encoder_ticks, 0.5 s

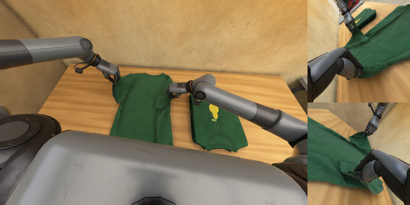R joints 33 61 -57 124 73 -40 -19, 451 -40 103, 3 17 -98, 22 96 18, 0, tips 15 39 124, 24 50 125, 6 50 125, -13 48 121. L joints 59 95 -74 114 123 -50 -62, 473 306 157, -1 8 -100, -18 98 8, 0, tips 16 -39 124, 24 -51 125, 6 -50 125, -13 -48 121. Torso joints 707. Base. Head 9 62. Camera 114 10 643, 46 7 -88, 16 -99 0
2424,2738,1402,3461,2880,1597,1836,0,15,39,124,24,50,125,6,50,125,-13,48,121,2723,3129,1204,3350,3453,1476,1337,0,16,-39,124,24,-51,125,6,-50,125,-13,-48,121,707,0,0,2048,2150,2754

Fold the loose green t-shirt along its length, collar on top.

2424,2738,1401,3461,2878,1597,1837,0,23,80,100,22,25,111,6,36,117,-13,48,121,2719,3135,1207,3339,3460,1463,1318,0,23,-80,100,22,-24,111,6,-37,118,-12,-48,121,707,0,0,2048,2150,2754
